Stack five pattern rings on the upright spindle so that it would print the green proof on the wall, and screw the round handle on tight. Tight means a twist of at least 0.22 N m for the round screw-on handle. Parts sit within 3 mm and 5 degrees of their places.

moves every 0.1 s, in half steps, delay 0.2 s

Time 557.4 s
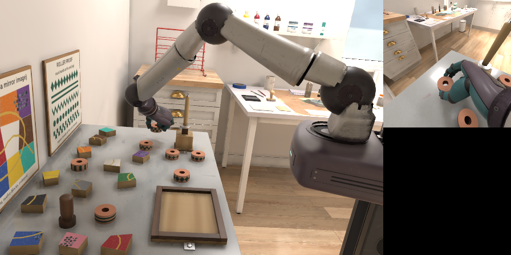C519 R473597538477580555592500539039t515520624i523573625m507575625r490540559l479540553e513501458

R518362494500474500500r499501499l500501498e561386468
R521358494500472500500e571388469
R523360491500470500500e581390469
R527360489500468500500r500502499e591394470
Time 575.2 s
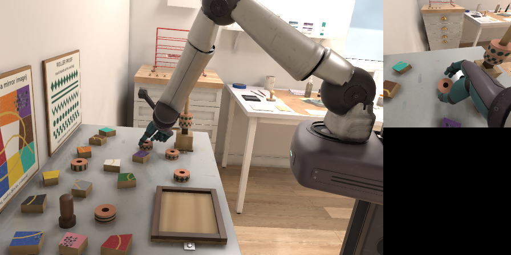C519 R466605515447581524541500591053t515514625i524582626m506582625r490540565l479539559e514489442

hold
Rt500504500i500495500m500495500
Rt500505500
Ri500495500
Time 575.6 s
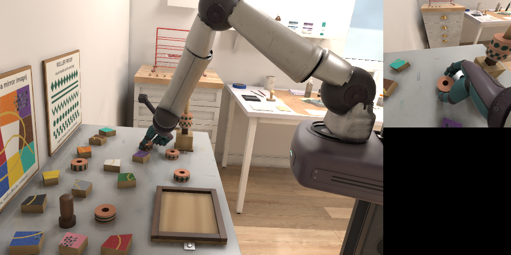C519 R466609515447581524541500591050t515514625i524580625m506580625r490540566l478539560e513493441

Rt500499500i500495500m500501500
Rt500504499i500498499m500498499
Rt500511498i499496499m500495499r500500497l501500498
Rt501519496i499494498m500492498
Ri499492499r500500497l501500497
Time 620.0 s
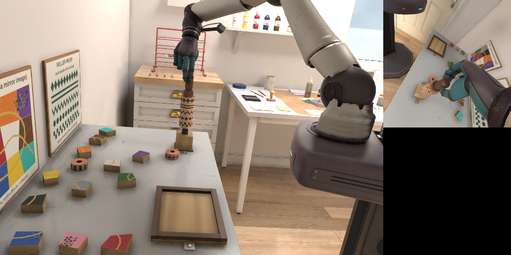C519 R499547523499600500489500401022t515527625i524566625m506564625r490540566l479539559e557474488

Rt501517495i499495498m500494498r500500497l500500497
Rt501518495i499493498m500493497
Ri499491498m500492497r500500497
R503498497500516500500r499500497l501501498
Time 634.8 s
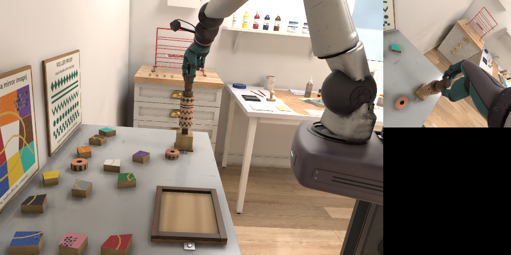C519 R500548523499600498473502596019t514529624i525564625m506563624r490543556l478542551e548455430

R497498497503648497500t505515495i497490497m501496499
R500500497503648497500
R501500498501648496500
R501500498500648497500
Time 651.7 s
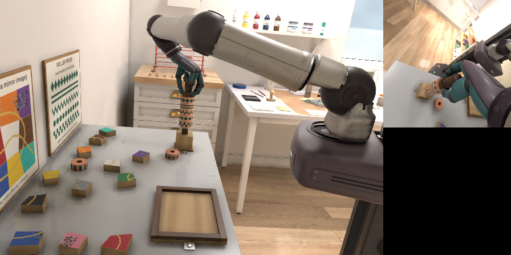C519 R499560523500600500599500483027t511526624i526567625m506569625r490543556l478542551e508507444

Rt503490500i499509500m500509500r500498504l500499504
Rt503493500i499509500m500506500r500499503l500499503
Rt503496501i498504500m500502500r500498507l501498506
Ri499500500r500499504l500500503
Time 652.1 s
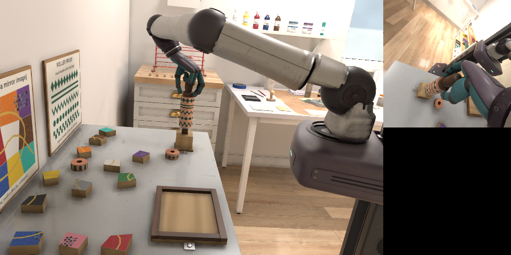C519 R499560523500600500598500483042t512519624i525575625m506577625r490542558l478541553e508506445

Rt501501500r500500504l500500503
Rt501501500r500500502l500500502
Rr500500502
Rr500500502
Rr500500502l500500501
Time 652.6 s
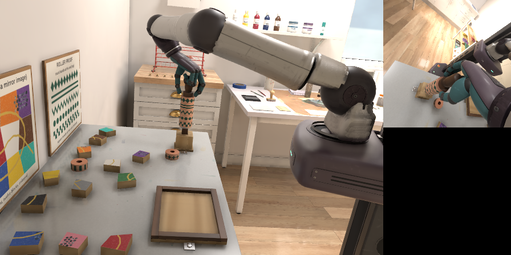C519 R499560523500600500598500482044t514517624i524577625m506577625r490541563l478540557e508506445

Rr500499501
Rr500499501
hold
Rl501499501
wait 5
R503500503
hold
hold
hold
hold
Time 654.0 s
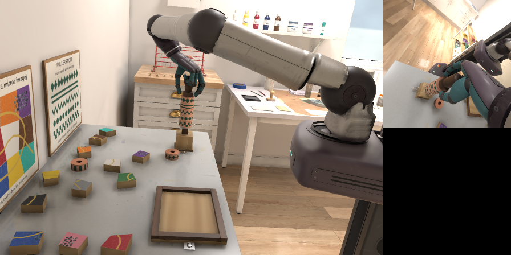C519 R499560523500600500598500482044t515517624i524577625m506577625r490540566l479539560e508506445

R503482500t500494500i500506500m500506500
R503462500
R503438500e516458509
R503420497i500501500e522448511
R503410490500498500500
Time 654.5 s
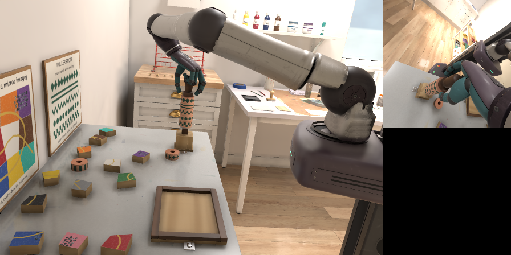C519 R499558523500600500598500482052t515514624i524581626m506581625r490540566l479539560e508505445

R504410480503496500500
R512424468512486502500
R522440461520478504500
R532458459527470505500
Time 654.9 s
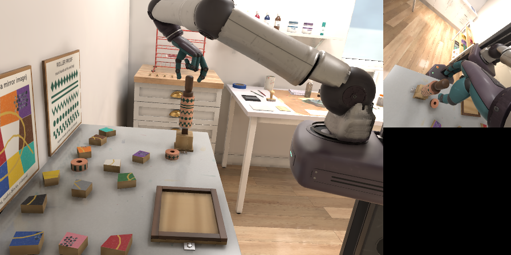C519 R500545522500600501599500483056t515511624i524582625m506583625r490540566l479539560e512497445

R536468460530466505500
R538476464530464505500
R540482465530464505500
R540486468530464505500
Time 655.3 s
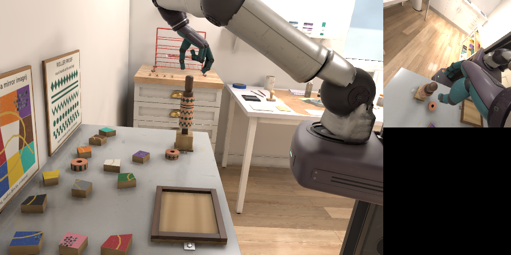C519 R503537517496599513600504497056t515511624i524582625m506583625r490540566l479539560e514489428

R541488470531464503500
R541488470533464504500e548492381
R541488470533464504500e554498383
R543488468532464506500e560500386
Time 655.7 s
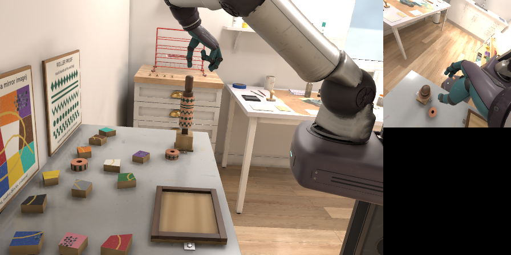C519 R509534512489596528598506518056t515511624i524582625m506583625r490540566l479539560e521484408

R544486467530464505500
R543484465529468503500
R537482469523474504500
R527486478516482503500
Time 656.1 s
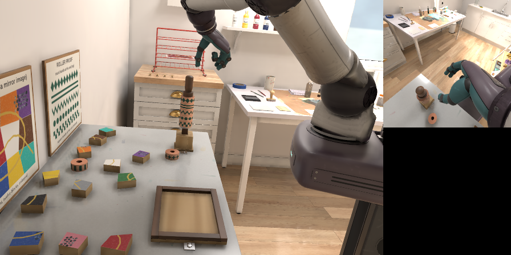C519 R514532507480589541592503538056t515511624i524582625m506583625r490540566l479539560e530483390

hold
hold
hold
hold
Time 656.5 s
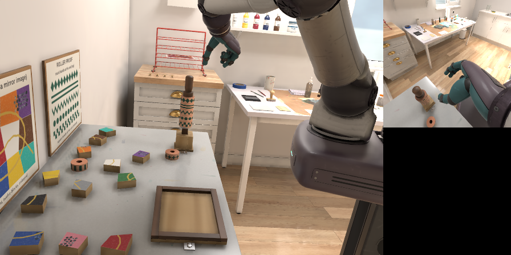C519 R519530503473584547587501549056t515511624i524582625m506583625r490540566l479539560e539484380

hold
hold
hold
hold
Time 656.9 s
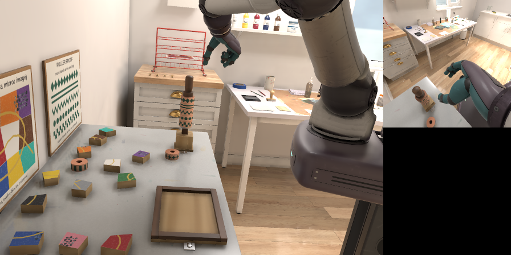C519 R519529503473584547587500550056t515511624i524582625m506583625r490540566l479539560e539484380

hold
hold
hold
hold
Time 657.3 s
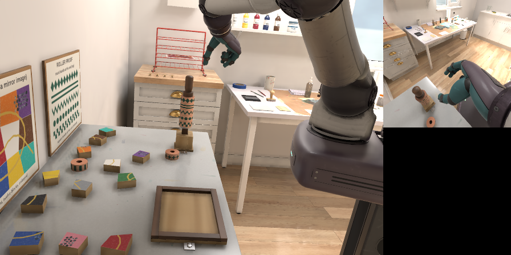C519 R519529503473584547587500550056t515511624i524582625m506583625r490540566l479539560e539484380

done
